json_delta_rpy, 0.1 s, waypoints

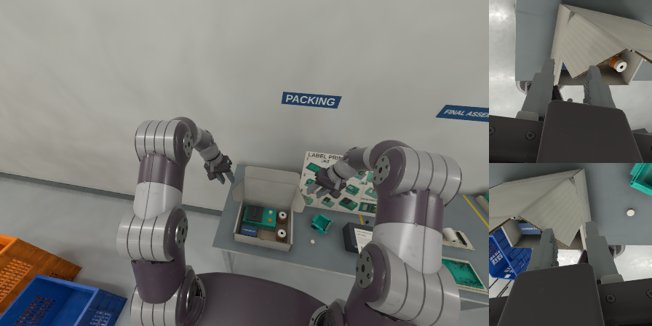R 499 -180 268, 5 32 -94, -2 -94 -33, 33. L 496 181 269, 6 -32 -95, 3 -95 32, 35. Base. Camera 25 15 868, 69 13 -71, 19 -98 0

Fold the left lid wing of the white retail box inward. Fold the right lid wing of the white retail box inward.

{"right": {"position": {"x": 8.2, "y": -1.5, "z": -11.5}, "rotation": {"roll": -1.6, "pitch": -1.1, "yaw": -0.3}}, "left": {"position": {"x": 8.6, "y": 1.3, "z": -11.9}, "rotation": {"roll": 1.5, "pitch": -1.1, "yaw": 0.0}}, "base": {"forward": -0.1, "left": 0.7, "turn_left": 0.0}}
